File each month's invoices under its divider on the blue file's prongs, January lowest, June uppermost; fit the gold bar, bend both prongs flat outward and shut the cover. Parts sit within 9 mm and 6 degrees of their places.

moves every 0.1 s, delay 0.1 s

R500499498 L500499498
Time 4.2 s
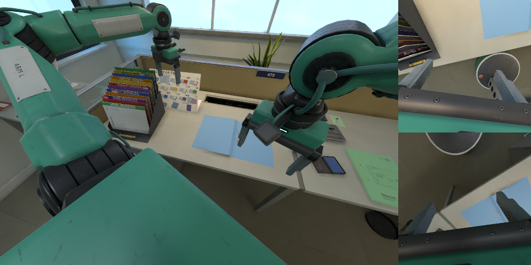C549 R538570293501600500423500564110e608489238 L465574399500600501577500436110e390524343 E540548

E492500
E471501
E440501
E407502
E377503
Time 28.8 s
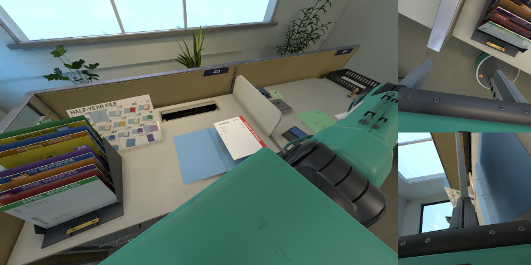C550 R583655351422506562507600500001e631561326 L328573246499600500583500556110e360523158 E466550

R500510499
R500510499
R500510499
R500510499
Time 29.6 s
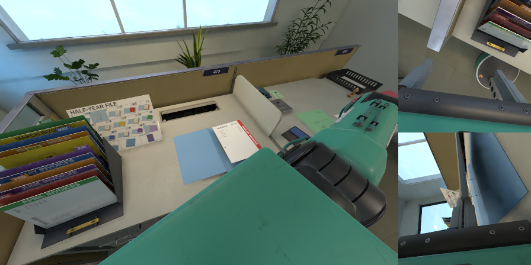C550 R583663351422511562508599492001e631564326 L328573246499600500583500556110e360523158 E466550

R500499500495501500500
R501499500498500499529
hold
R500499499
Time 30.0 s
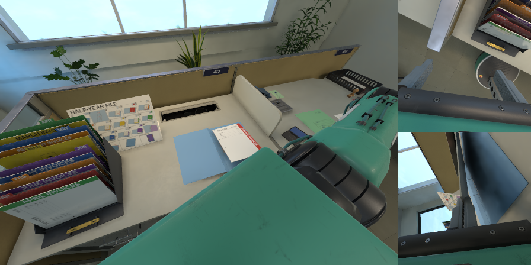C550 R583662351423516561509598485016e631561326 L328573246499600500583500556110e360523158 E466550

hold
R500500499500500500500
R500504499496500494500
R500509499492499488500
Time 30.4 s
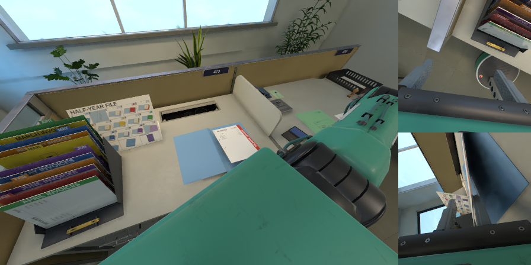C550 R582663351423520561512598483030e631561326 L328573246499600500583500556110e360523158 E466550

R500510500491499485500
R500511499491499484500
R501511499491499484500
R501511499490499484500
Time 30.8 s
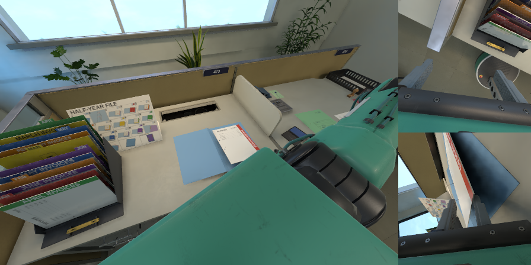C550 R582668351429541557530591472030e632552325 L328573246499600500583500556110e360523158 E466550

R501510499490498484500
R502509497491498485500
R507505493494499491500
R513500489
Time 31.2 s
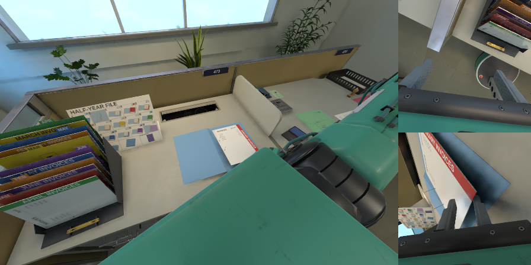C550 R583672351439563548549578462030e632546324 L328573246499600500583500556110e360523158 E466550

R516492487
R516484487
R514475489e501474491
R512470490
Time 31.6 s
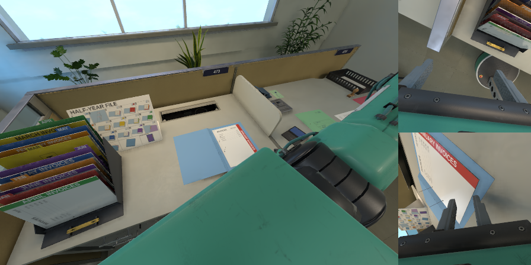C550 R590666345440564548550577461030e632539322 L328573246499600500583501556110e360523158 E466550

R507478494
hold
R500499499500500500500
hold
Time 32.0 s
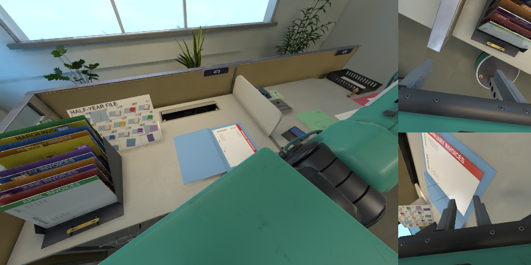C550 R592661344440564548550577461030e632534320 L328573246499600500583500556110e360523158 E466550

hold
R483494501504493500500
R466489503509487500500
R457486505511484500500
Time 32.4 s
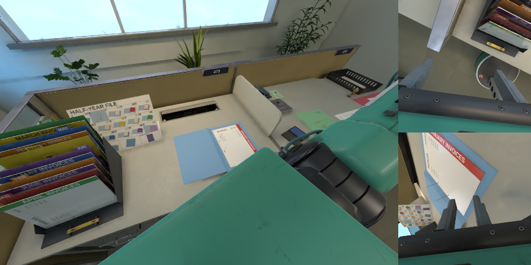C550 R587659344437562546553578467030e632533320 L328573246499600500583501556110e360523158 E466550

R457486504511483501500
R458486504511483501500
R458487503511483501500
R458486503511483500500
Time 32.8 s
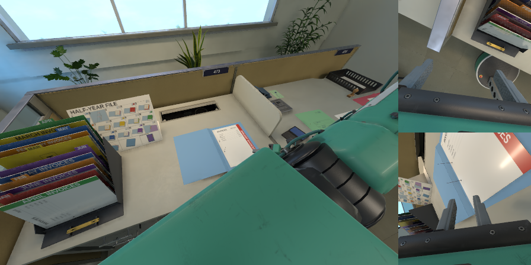C550 R569654346426555539557582493030e632534320 L328573246499600500583500556110e360523158 E466550

R458486503510484500500
R458486503510484501500
R458487503511484501500
R459487503511483500500
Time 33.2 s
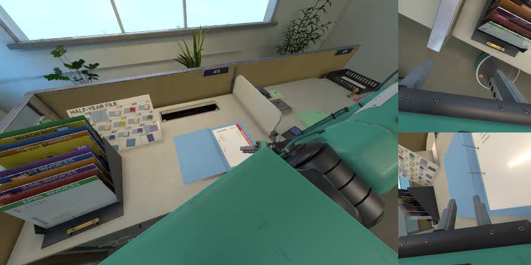C550 R551648348418550529556581519030e633538321 L328573246499600500583500556110e360523158 E466550

R459487503511483500500
R460487503511484501500
R459487503511484501500
R459487503510484500500
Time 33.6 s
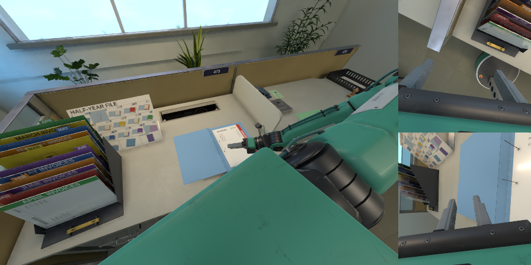C550 R534643349413546516548576545030e632544323 L328573246499600500583500556110e360523158 E466550

R460487502510483500500
R460487502510483501500
R460487502511484501500
R463488502510485501500
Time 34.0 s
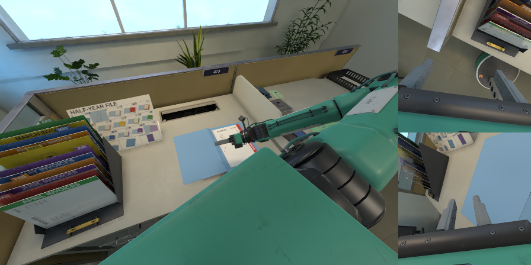C550 R516638351410544501534568565030e630553328 L328573246499600500583500556110e360523158 E466550

R466489501509486500500
R465489499509487500500
R461489497510487500500
R459489494509486500500
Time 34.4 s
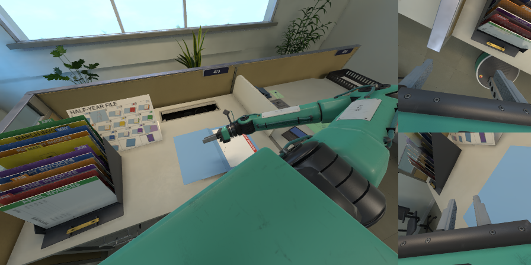C550 R501634351411545489519558580030e627569331 L328573246499600500583500556110e360523158 E466550

R458489493509486500479
R457490490509487500500
R457490487508488500500
R456490485508489500500
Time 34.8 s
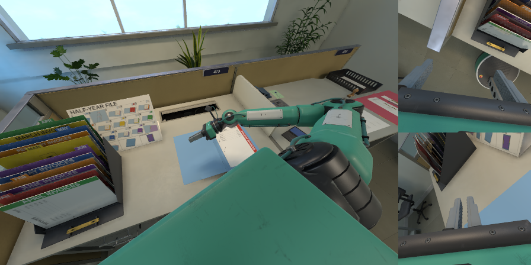C550 R483630348415547477502547588008e616584339 L328573246499600500583500556110e360523158 E466550

R456490483507489500500
R455491480507489501500
R454491478506490501500
R454491475506491500500
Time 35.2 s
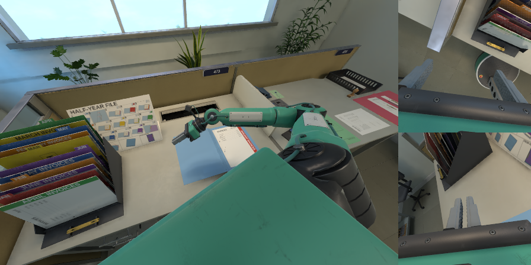C550 R464626340419549469488537592008e598595348 L328573246499600500583500556110e360523158 E466550

R453491473506492500500
R453491472505493500500
R453491471505493500500
R453491470505492500500
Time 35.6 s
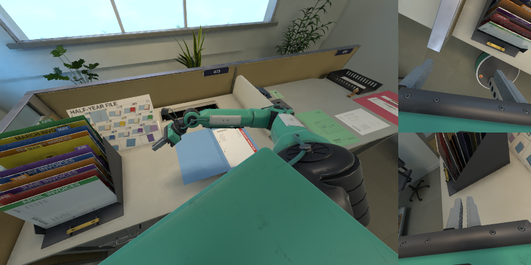C550 R444623329423552464477530592008e575602355 L328573246499600500583500556110e361523158 E466550

R453492471505492501500
R454493471505493501500
R454494472505493500500
R457505474504495500500e446504498
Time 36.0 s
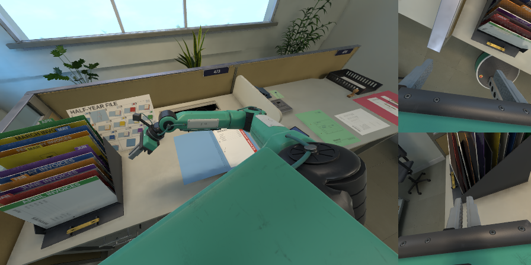C550 R423620317427555459467523591008e550606357 L328573246499600500583500556110e361523158 E466550

R462520478502497500500
R476523485
R491512494
hold
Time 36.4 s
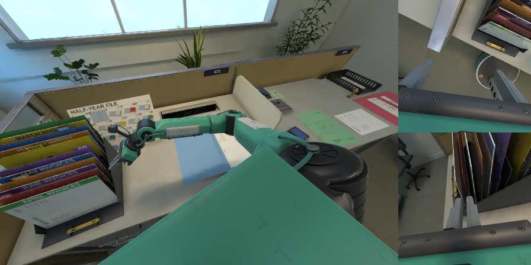C550 R410627310429557457463521590008e538609355 L328574246499600500583500556110e361524158 E466550

hold
hold
R501500499
R499501499
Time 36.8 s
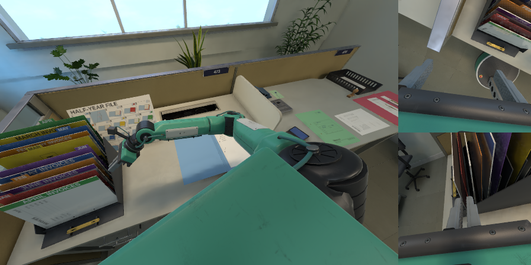C550 R410627310429556458463521590008e538609355 L328574246499600500583500556110e361523158 E466550

R491503496500500501500
R483506492
R480507490
R481506490
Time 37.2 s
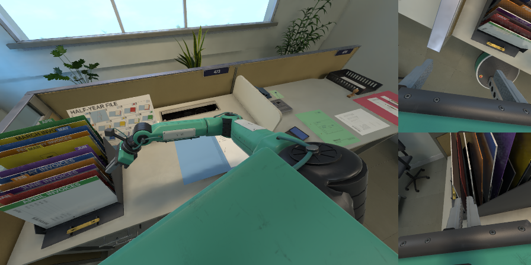C550 R404629308429556457463521590008e532611352 L328574246499600500583500556110e361524158 E466550

R482506490
R484505491
R491502495
R498500498
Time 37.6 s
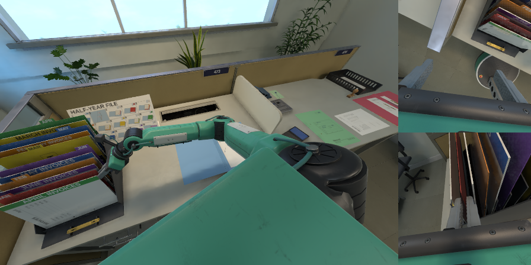C550 R397632304429556457462521590008e525612350 L328574246499600500583500556110e361523158 E466550

hold
R502499500
R501498500500501500492
hold
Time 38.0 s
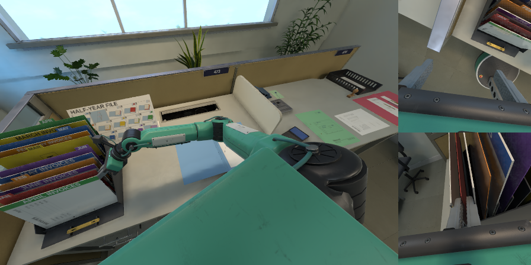C550 R396632304429556458463521590008e525613350 L328574246499600500583500556110e361523158 E466550

hold
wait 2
R502499500
R503499500
hold
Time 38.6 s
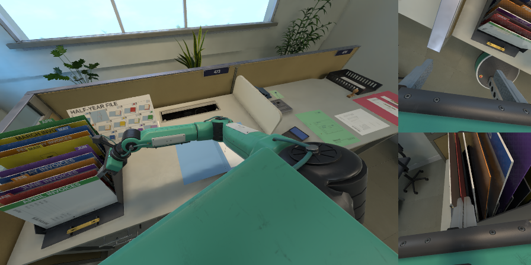C550 R397632304428556458463521591000e526613350 L328574246499600500583500556110e361523158 E466550

hold
hold
R500475504
R498452509
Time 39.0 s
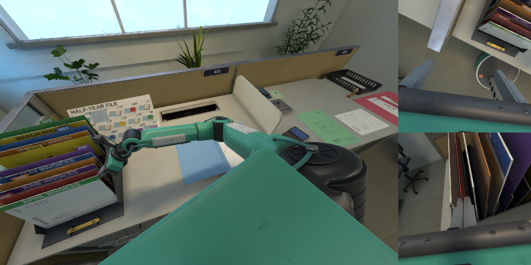C550 R397629305428556458464521591000e525611351 L328574246499600500583500556110e361523158 E466550

R497440512
R499444511
R507452513
R519462516
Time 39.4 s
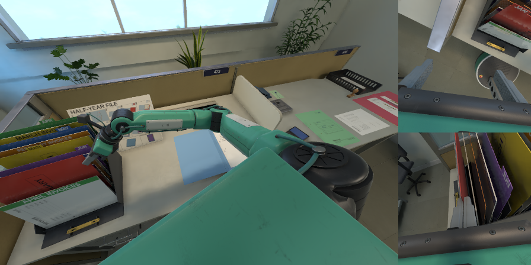C550 R398605311429556458464521591000e523600356 L328574246499600500583500556110e361523158 E466550

R535476519
R547486521e545493513
R554493522e553495511
R555494523
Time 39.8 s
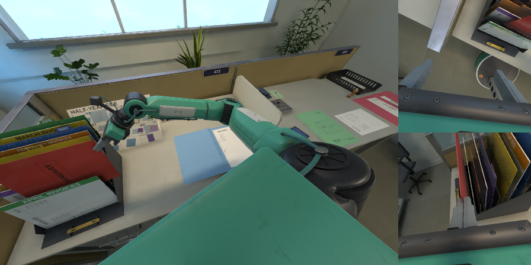C550 R416599319428556459464521591000e539596362 L328573246499600500583500556110e361523158 E466550

R554495523
R554494522
R554494522
R554494523
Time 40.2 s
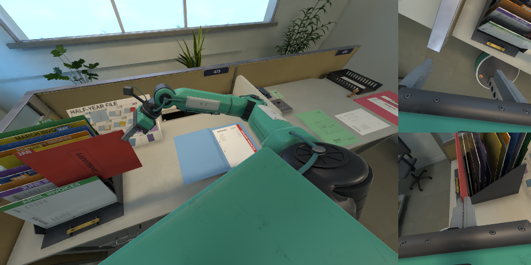C550 R436596328428556459464521591000e563593362 L328573245499600500583500556110e361524158 E466550

R555495523
R555495523
R554495522
R554495522
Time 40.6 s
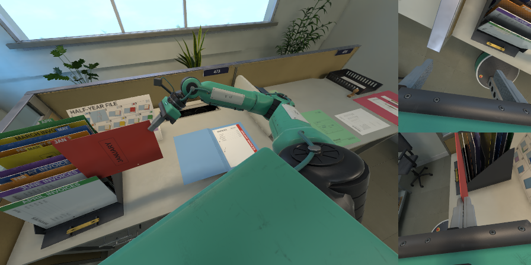C550 R458594337428556458464521591000e587589357 L328573245499600500583500556110e361524158 E466550

R553497520499501501500
R551501517497503502500e554478474
R547506510493507503500
R542511503489511505500
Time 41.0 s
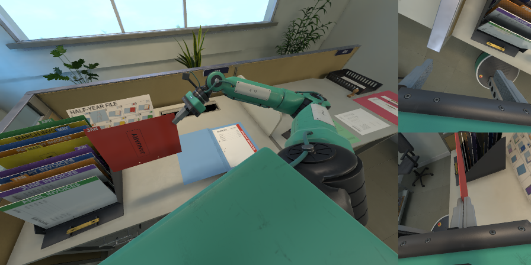C550 R478595344425552460468524591000e610580346 L328574246499600500583500556110e360524158 E466550

R540514499487513506500
R540515499487514506500
R540515499487514505500
R539515498487513505500
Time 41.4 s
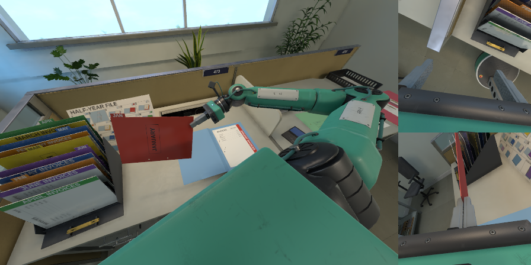C550 R494601344414538467483540590000e627561331 L328573246499600500583500556110e360523158 E466550

R539515499487513505500
R539516499487514505500e511461479
R540515499487514505500
R540514499487514506500
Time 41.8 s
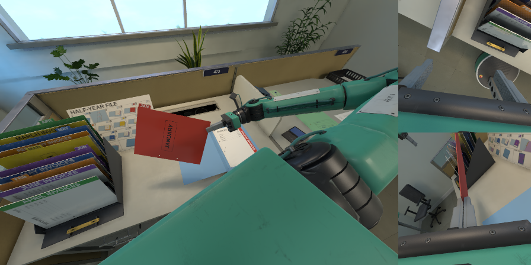C550 R511607344406526479497556583000e633542322 L328573246499600500583500556110e360523158 E466550

R540515500488514506500
R540516500488514506500
R540515500487514506500
R540516499487514506500
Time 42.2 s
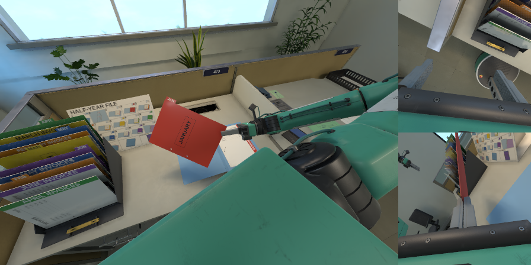C550 R528614344401515496508570571000e635536316 L328573246499600500583500556110e360523158 E466550

R540516499487513505500
R541516499487513505500
R540516499487514506500
R540516500487514506500
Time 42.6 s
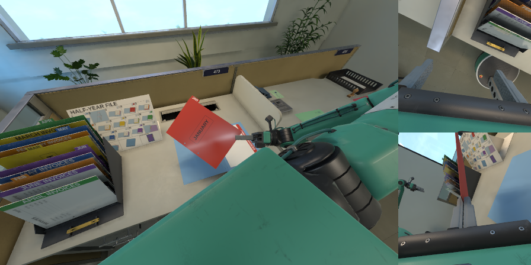C550 R544621344401508514514583554000e635534315 L328573246499600500583500556110e360523158 E466550

R541517500487513506500
R541517500487513506500
R541517499487514506500
R541517499487514506500
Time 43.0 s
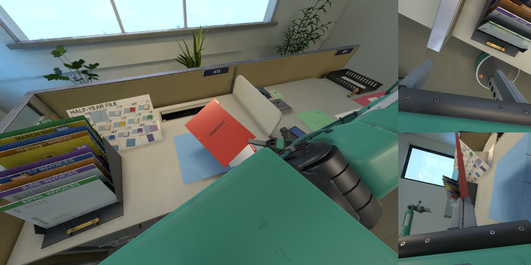C550 R562628345405504532516593534000e635537316 L328573246499600500583500556110e360523158 E466550

R541517500487514506500
R541517500487514505500
R541517499487514505500
R540518500487514506500
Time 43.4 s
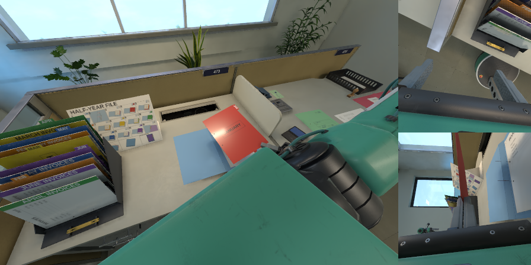C550 R579636345414505550513598513000e634541319 L328573246499600500583500556110e360523158 E466550

R534521503489512506500
R525525507491510505500
R506532515494506503500
R490536520497503501500
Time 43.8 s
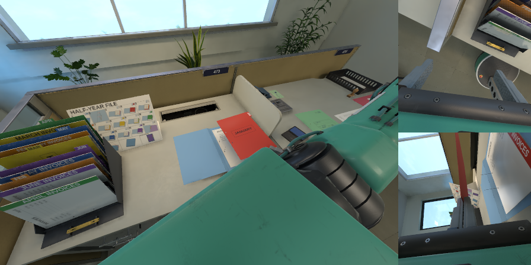C550 R589646348421507561507600498000e633551323 L328573246499600500583500556110e360523158 E466550

R487524515
R495509505
hold
hold
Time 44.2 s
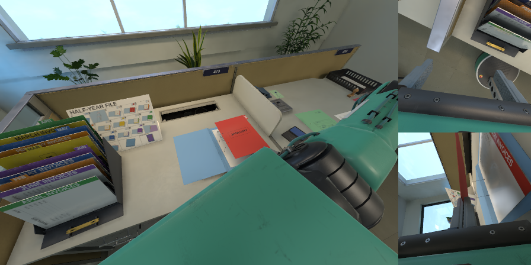C550 R586653352422507562507600497000e632557324 L328573246499600500583500556110e360523158 E466550

hold
hold
R499499500
hold
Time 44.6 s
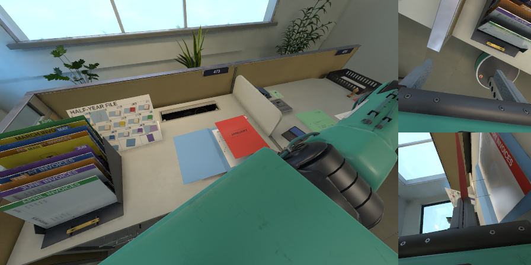C550 R586653352422508562507600497000e632557324 L328573246499600500583500556110e360523158 E466550

R499500499
hold
hold
hold
R496503497501500501500
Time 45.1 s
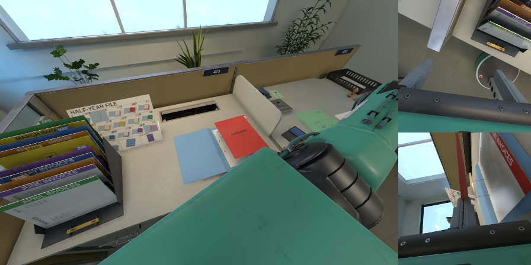C550 R586653352422508562507600497000e632557325 L328573246499600500583500556110e360523158 E466550

R492508495
R493511496
R497510498
R500510499
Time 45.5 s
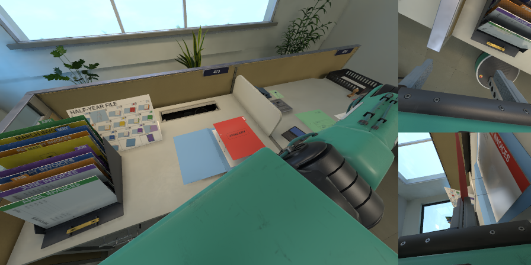C550 R584657351422507562506600497000e631562326 L328573246499600500583500556110e360523158 E466550

R500510499
R500510499
R500510499
R499506498497501500500
